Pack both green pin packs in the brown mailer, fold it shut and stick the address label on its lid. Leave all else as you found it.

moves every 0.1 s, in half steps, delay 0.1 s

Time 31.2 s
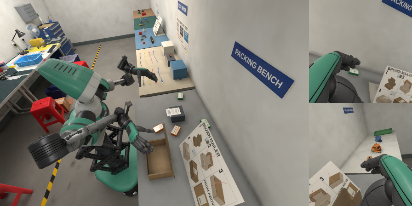C544 R478654341583554488503475403096t515488623i521606624m504606625r487607622l472604602e396605306 L473636436537550422409501458096t515512623i521394624m504394625r487393622l472396602e419679515

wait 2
Li501500500r500511501l500502501
Li502500500m501500500r500542494l502524507
Lm502500500r502563467l506554496
Lr503549448l507560468
Li501500500l504536455
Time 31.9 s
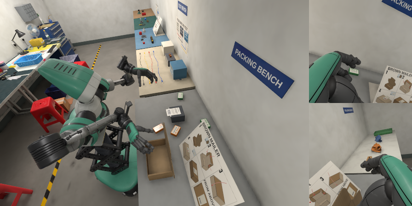C544 R478654341583554488503475403096t515488623i521606624m504606625r487607622l472604602e396605306 L473636436537550422409501458096t515512623i523395624m505394625r488440612l475426609e419679515

Ll501509466
Ll500499488
Lr500499495l501500495
Ll501499496
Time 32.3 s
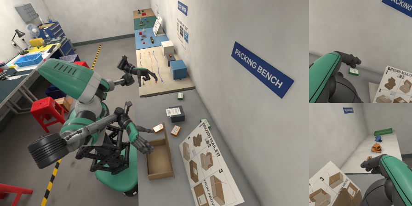C544 R478654341583554488503475403096t515488623i521606624m504606625r487607622l472604602e396605306 L473636436537550422409501458096t515512623i524395624m506394625r490461570l478461563e419679515

Ri501500500r500489501l500498501 Ll500499497
Ri502500500m501500500r500458494l502476507
Rm502500500r502437467l506446496
Rm502500500r503451448l507440468
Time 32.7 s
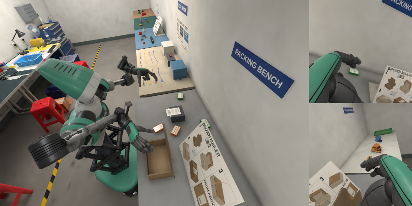C544 R478654341583554488503475403096t515488623i522605624m504606625r487588622l472596606e396605306 L473636436537550422409501458096t515512623i524395624m506394625r490460566l479461560e419679515

Ri501500500l504464455
Rl501491466
Rl500501487
Rr500501495l501500495
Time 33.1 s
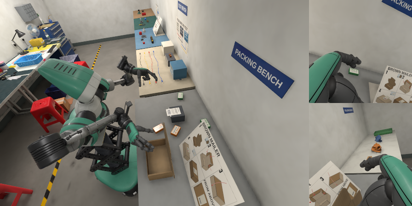C544 R478654341583554488503475403096t515488623i524605624m506606625r490539571l478538565e396605306 L473636436537550422409501458096t515512623i524395624m506394625r490460566l478461560e419679515

Rl501500497
R500496496
R501494487501504497500
R500490478503506497500
